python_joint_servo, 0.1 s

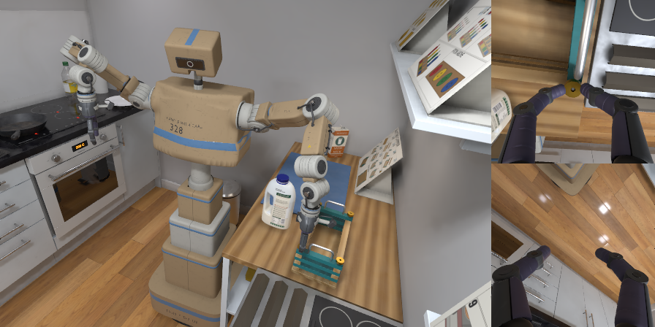R joints 151 46 -117 124 -84 42 124, 294 -311 332, 1 0 -100, 80 61 0, 62, tips 0 -40 146, 0 39 147. L joints -40 127 2 93 -44 25 -58, 339 551 127, 0 0 -100, 100 6 0, 18, tips 0 17 145, 0 -17 145. Torso joints 537. Base. Camera 1076 544 837, -83 -24 -50, -32 94 7
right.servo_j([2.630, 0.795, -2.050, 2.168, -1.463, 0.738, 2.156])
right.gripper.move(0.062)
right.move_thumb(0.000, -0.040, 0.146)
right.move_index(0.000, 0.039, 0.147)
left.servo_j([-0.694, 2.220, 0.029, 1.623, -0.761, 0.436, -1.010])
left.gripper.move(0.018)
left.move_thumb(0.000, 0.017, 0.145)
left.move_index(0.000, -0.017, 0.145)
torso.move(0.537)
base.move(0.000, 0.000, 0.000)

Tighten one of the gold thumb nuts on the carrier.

left.servo_j([-0.692, 2.220, 0.027, 1.626, -0.760, 0.435, -1.015])
left.gripper.move(0.002)
left.move_thumb(0.000, 0.000, 0.138)
left.move_index(0.000, 0.008, 0.134)
